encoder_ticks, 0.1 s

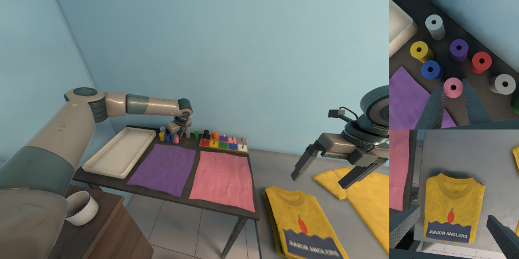R joints 104 64 -87 127 -75 98 -116, 457 -324 1009, 0 0 -100, 1 -100 0, 128. L joints 98 31 -108 92 -105 84 -66, 712 246 876, 24 30 -93, 78 -62 0, 31. Torso joints 640. Base. Head 11 36. Camera 142 16 1381, 79 16 -58, 20 -98 0
3235,2775,1058,3495,1189,3168,728,128,3163,2401,815,3095,859,3006,1298,31,640,0,0,2048,2178,2453

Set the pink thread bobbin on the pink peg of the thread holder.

3235,2775,1058,3495,1189,3168,728,128,3167,2403,817,3097,861,3008,1298,26,640,0,0,2048,2178,2453
